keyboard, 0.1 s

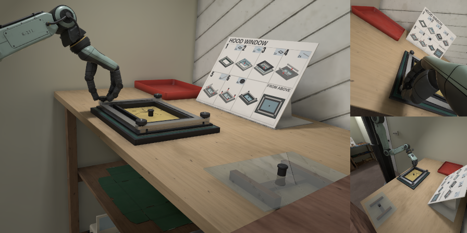R -224 220 1042, 0 100 0, 94 0 35, 22, tips 19 33 149, 27 75 150, 5 75 150, -16 74 146. Base. Camera 283, 1 26 97, 100 -5 0

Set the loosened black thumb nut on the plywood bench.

> x15 thumb 0 3 0 index 0 -4 0 middle 0 2 0 ring 0 -2 0
